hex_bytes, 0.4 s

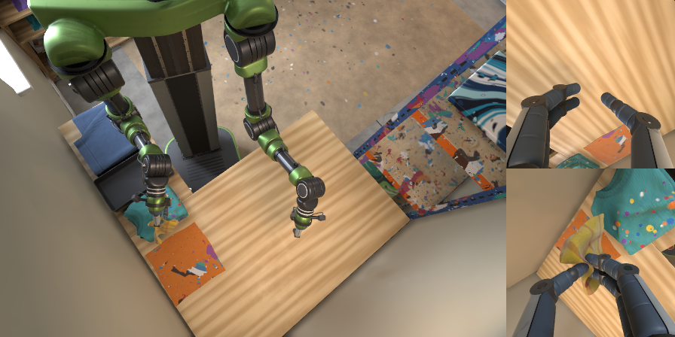R -253 1151 157, -2 93 -38, 6 38 92, 0, tips 0 -11 144, 12 1 145, -12 1 146. L 255 1212 150, -1 99 -10, -12 -10 -99, 30, tips 0 24 146, 12 -23 147, -12 -23 146. Base. Camera 1399, 7 95 30, 100 -7 0

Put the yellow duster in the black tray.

802800800800800800FFB800800800800800800800800800800800800800800800C3E8008008008008008008008008008859A4547
